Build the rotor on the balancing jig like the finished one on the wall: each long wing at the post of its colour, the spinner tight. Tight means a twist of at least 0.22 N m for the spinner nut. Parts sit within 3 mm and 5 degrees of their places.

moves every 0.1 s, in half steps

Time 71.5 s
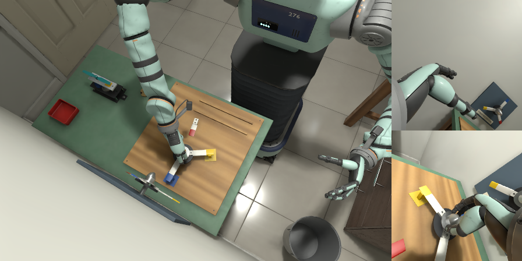C567 R464701312500600499526499404029t513518605i520559605m505559605e448603384 L564670284401488500498512599081t513510603i518411604m503411605e651697363

R498496501500462500500e530490477
R500498504502444499500e509514483
R499498503500416500500e491538485
R499498503500400500500t499503499e482560485
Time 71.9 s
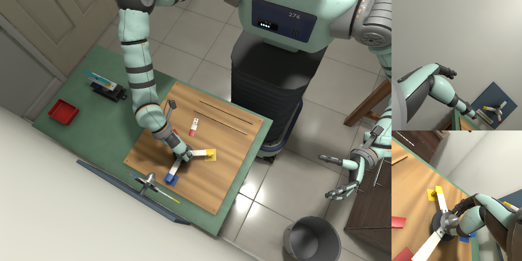C567 R464701312500600499572499430029t513517605i520559605m505559605e450605380 L564670284401488500498512599081t513510603i518411604m503411605e652697363

R499498503500396500500e478578483 Le493504500
R499500503500396500500e489592474
R498498504500396500500t499504500e512592462
R498500504500412500500
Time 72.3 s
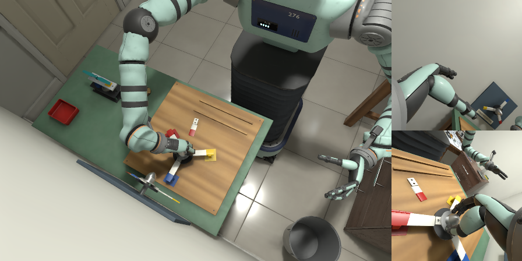C567 R464701313500600500600500502027t513520604i520559605m505559605e448622375 L564670284401489500498512599081t513510603i518411604m503411605e651697363

R501498502500434500500
R503498501500458500500t500499500
hold
R502498503
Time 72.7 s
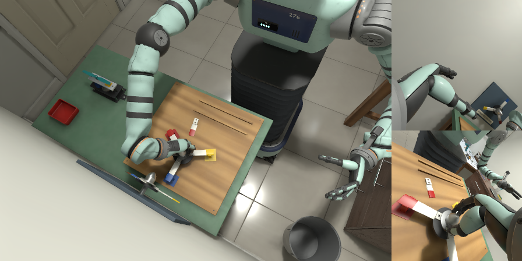C567 R464701313501600500596499527028t512519604i520559605m505559605e455629369 L564670284401488500499512599081t513510603i518411604m503411605e651697363

R500498504500500500500
hold
hold
Rt500505500i500495500m500496500
hold
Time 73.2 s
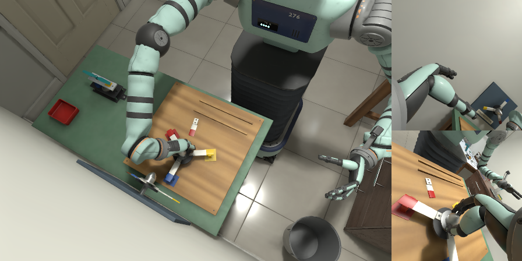C567 R464701313501600500596499527027t512519604i520558605m505558605e455629369 L564670284401488500498512599081t513510603i518411604m503411605e651697363

Rt501500500i500495500m500496500
Rt500501500i500499500m500501500
Rt501509498i499496499m500498499
Rt501517496i499493498m500495498
Rt502521494i499491497m499492497
Rt502519494
R502496503500514500500t503519494i499490497m500492497
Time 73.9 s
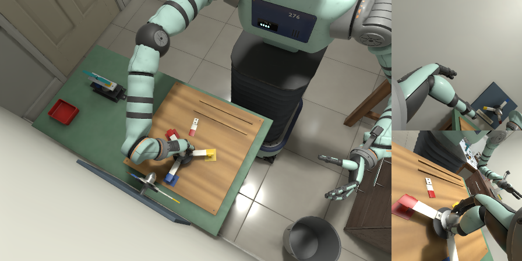C567 R464701313501600500596499527021t512522604i520555605m505555604e455629369 L564670284401488500499512599081t513510603i518411604m503411605e651697363

R500496504500538500500
R500496504500566500500i498490497
R500496504500590500500
R500496504500600500500
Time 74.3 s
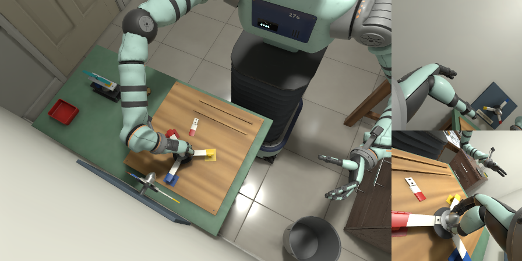C567 R464701313500600500598500480020t511522604i521555605m506555604e446622378 L564670284401488500499512599081t513510603i518411604m503411605e651697363

R502496503500604500500
R501496502499606498500e493440530
R504496502499604498500
R504496502500604500500t506520494m499493498
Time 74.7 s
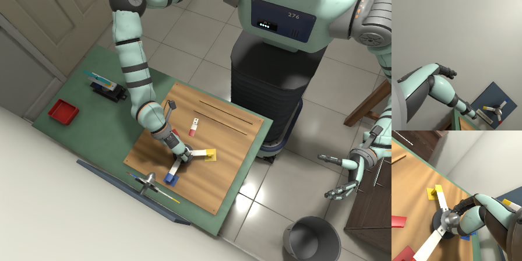C567 R464701313501600500555500416020t510522604i520555605m506554604e444609385 L564670285401488500499512599081t513510603i518411604m503411605e651697363

R503496501500604500500
R503494501498598501500e572452464
R503494501499586503500e560470468
R501496502501578502500e550486470
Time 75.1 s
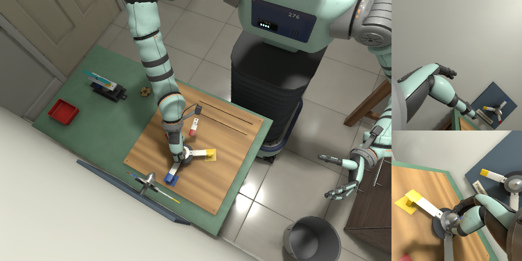C567 R463701313501600499485500401020t511521604i520554605m505554605e456599379 L564670285401488500499512599081t513510603i518411604m503411605e651697363

R500496500501584502500e539500472
R502496499501596502500e529516471
R502496499501604502500e516534469
R502496499500604500500e506546471
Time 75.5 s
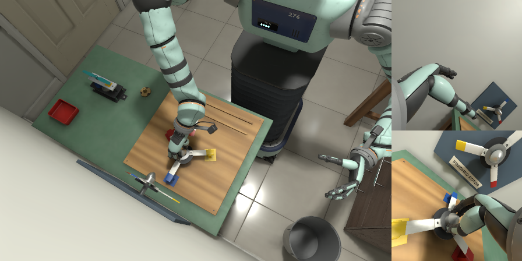C567 R463701313501600500424500435020t511521604i520554605m505553605e462601374 L564670285401488500499512599081t513510603i518411604m503411605e651697363

R501496502500604500500e519546465
R501496502503604501500
R500496500501604502500
R500496500501604502500
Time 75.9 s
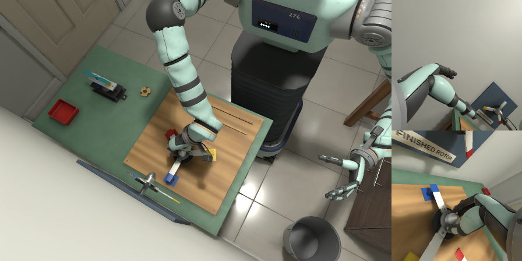C567 R463701313500600500400500509020t511521604i520554605m505553605e470609366 L564670284401488500498512599081t513510603i518411604m503411605e651697363

R500498500500586500500e549540468
R500498500500564500500t507521493e554528474
R500496500500538500500
hold
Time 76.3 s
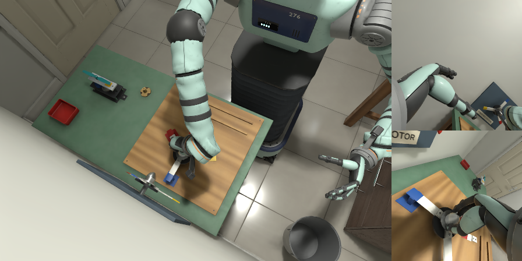C567 R464701313501600501417500556020t512522604i520555605m505554605e479615361 L564670284401488500498512599081t513510603i518411604m503411605e651697363

R498496501498502501500
hold
R499498503500500500500t505519494i498489497
hold
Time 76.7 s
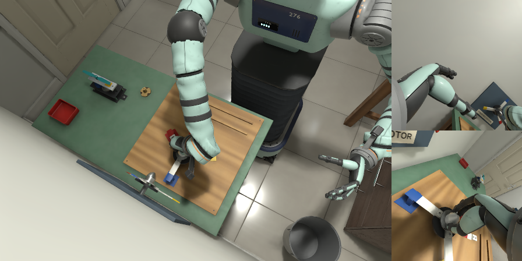C567 R464701313500600500418500557020t513522604i520556605m505554605e479615361 L564670284401488500498512599081t513510603i518411604m503411605e651697363

hold
hold
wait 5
R498496501500502500500t502511497i499493498m500496498
R497496499498504501500t500501500i500499500m500499500e511504496
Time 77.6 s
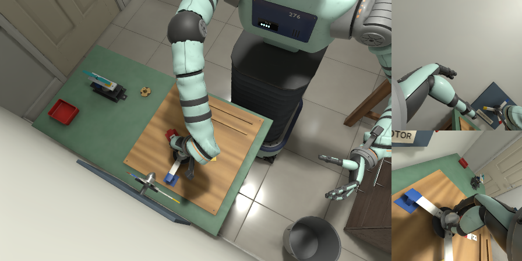C567 R464701313500600501418500558021t513522604i520556605m505554605e480615361 L564670284401488500498512599081t513510603i518411604m503411605e651697363

R497496499498506501500t500499500i500501500m500501500e514504496
R498496501500502500500t501499500i500502500m500502500
R498498501500478500500t501499500i500502500m500502500e484494508
R497498502499450498500t501498500i500502500m500502500e462484514
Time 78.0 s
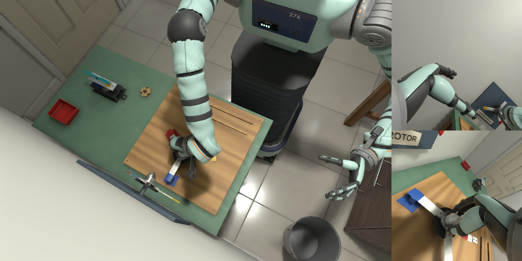C567 R464701313500600500413500548026t513520604i520558606m504557605e480614361 L564670284401488500499512599081t513510603i518411604m503411605e651697363

R497496502499424498500i500502500
R499496503500406500500
R502496503500398500500e442470535
R502498503499394498500e407494547
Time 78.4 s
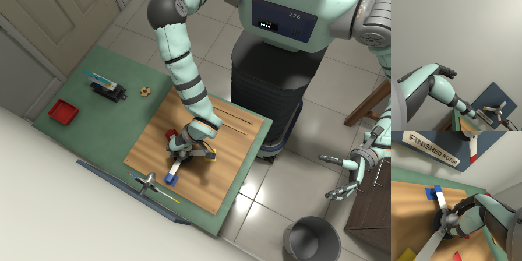C567 R464701313500600501402500478029t513518604i520560606m504558605e469606367 L564670284401488500499512599081t513510603i518411604m503411605e651697363

R499498503499394498500e387514557
R497498502497396499500t500501500m500501500
R498498501498396497500
R501498502499396498500m501501500
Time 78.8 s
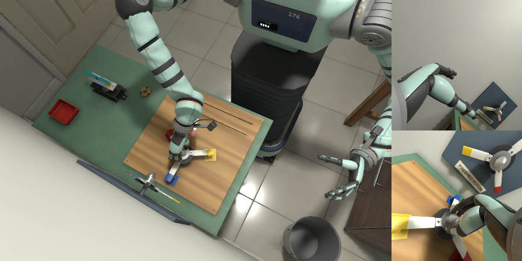C567 R464701312500600501448501415029t513518605i520560606m504559605e448609380 L564670284401488500499512599081t513510603i518411604m503411605e651697363

R500498504499394498500e448512553
R499500505499400498500e480492529
R498498504499424498500
R498498501499448498500
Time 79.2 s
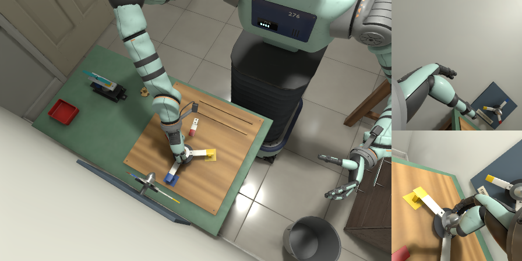C567 R464701313500600501512501401028t513519605i520560606m505559605e443608387 L564670285401488500499512599081t513510603i518411604m503411605e651697363

R499498498499460498500
R497494499499462498500e553472464
R498494501499462498500t499501500
R500500504500444500500e505516485
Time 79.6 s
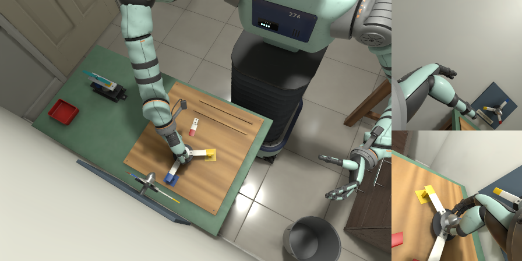C567 R464701312501600499543499410030t513518605i520560606m505559605e451602381 L564670284401488500498512599081t513510603i518411604m503411605e651697363

R499498503500418500500e487540487
R499498503500400500500e480562486
R499498503500396500500t499503499e478580483
R499498503500396500500t499503499e488590477
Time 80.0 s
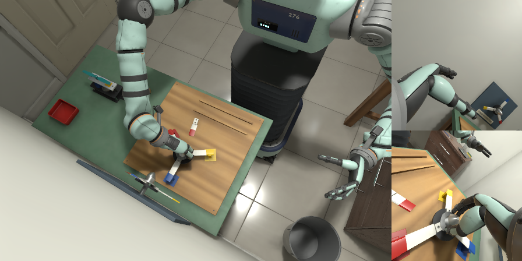C567 R464701313500600500593499464029t513518605i520560606m505559605e448613379 L564670284401489500498512599081t513510603i518411604m503411605e652697363

R497498502500396500500t499504499e514592461
R498500504500410500500
R501498502500434500500
R504496502500460500500t500500501
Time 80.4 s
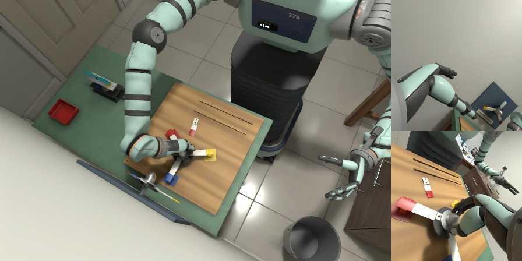C567 R464701313501600500597499523027t512520604i520560606m505559605e453628370 L564670284401488500499512599081t513510603i518411604m503411605e652696363

R504498502500484500500t500499501
R502498503500496500500
Rt501500500
R499498503t501502500i500499500
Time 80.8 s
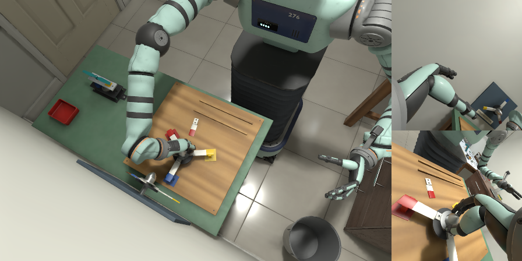C567 R464701313501600500596499527028t512519605i520560606m505559605e455629369 L564670284401488500499512599081t513510603i518411604m503411605e652697363

Ri500494500m500495500
hold
Ri500494500m500495500
Ri500499500m500495500
Rt500507499i499496499m500498499
Rt501514497i499493498m500496498
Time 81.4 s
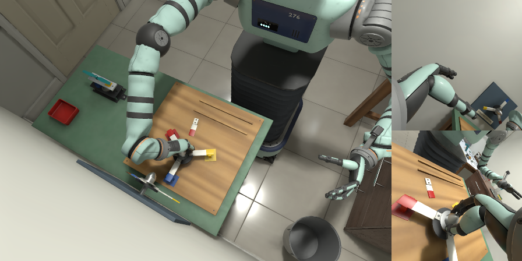C567 R464701313501600500596499527022t513521605i520555606m505554605e455629369 L564670284401488500498512599081t513510603i518411604m503411605e652697363

Rt501519495i498490497m500494497
Rt501515496i499492498m500495498
R500498504500514500500t501515496i499491498m500493498
R498498504500538500500i499491497
R498498504500566500500
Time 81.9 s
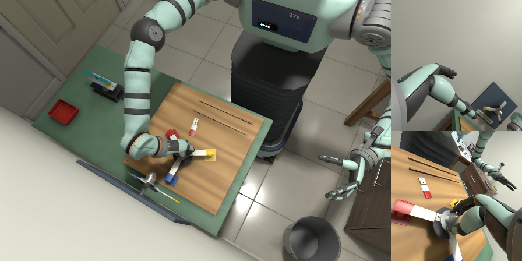C567 R464701313500600501600500507021t511522605i521555606m506555605e452627371 L564670284401488500499512599081t513510603i518411604m503411605e652697363

R498498504498588501500t503516495i498490497m499492497
R499498503500600500500t504518494m499491496
R499498503499604498500t504520494i497489497m499490496
R499498503499606498500
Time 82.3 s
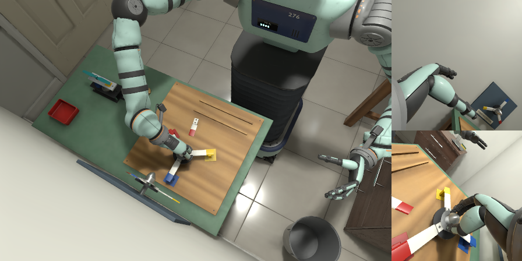C567 R464701313500600500577500436020t512522604i521554606m505554605e442616383 L564670285401488500499512599081t513510603i518411604m503411605e652697363

R501496502500606500500t504520494
R501498502500604500500
R501498502500604500500
R501496502500598500500e571454462
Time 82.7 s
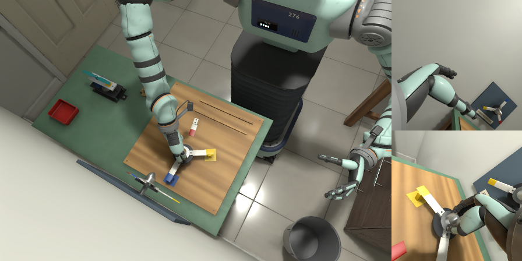C567 R464701313502600500508500400020t511521605i520554606m505553605e451602382 L564670285401488500499512599081t513510603i518411604m503411605e652697363

R498496501499588503500
R499498503501584502500e553486468
R498498501501590502500e533506473
R498498501501598502500e521520473
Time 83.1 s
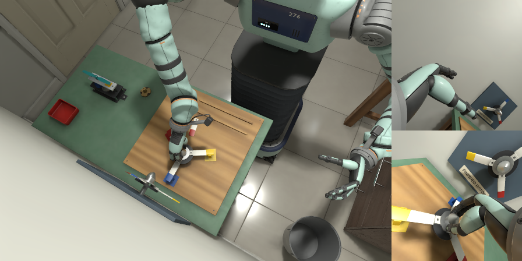C567 R463701313501600499443500418020t512520605i520553606m505553605e460598376 L564670285401488500498512599081t513510603i518411604m503411605e651697363

R499498503501604502500e513536471
R499498503501604502500e507550470 Le493506500
R499498503502604499500e522546463
R499498503502604499500
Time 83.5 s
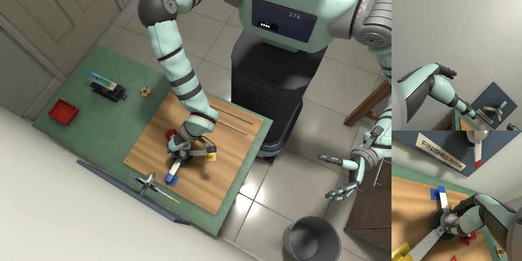C567 R463701313501600500401501484020t512520605i520553606m505553605e464607370 L564670284401488500499512599081t513510603i518411604m503411605e651697363

R501498502501604502500
R501498502501600502500t505522493m500493497
R501498502500582500500e550536470
R501498502500558500500e551524476
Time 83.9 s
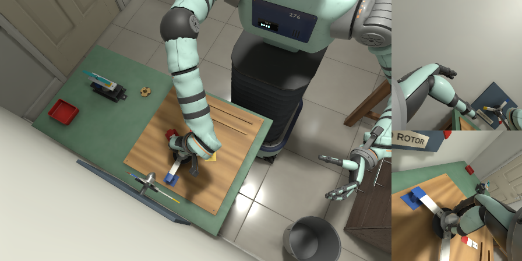C567 R463701313501600500413500549020t512521605i520553606m505553605e475613362 L564670284401488500498512599081t513510603i518411604m503411605e651697363

R500498500500532500500
hold
hold
hold
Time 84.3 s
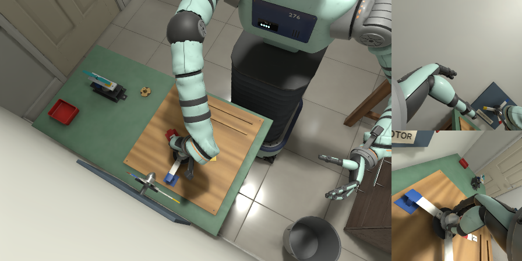C567 R463701313500600501418500557020t512521605i520554606m505553605e479615361 L564670285401488500498512599081t513510603i518411604m503411605e651697363

R498498501498502501500t502511497i499494498m500496498e511504496
R498498501498504501500t500501500i500499500m500499500e512502497
R500498500500504500500t500499500i500501500m500501500e511508496
R500498500499500498500t501499500i500502500m500502500
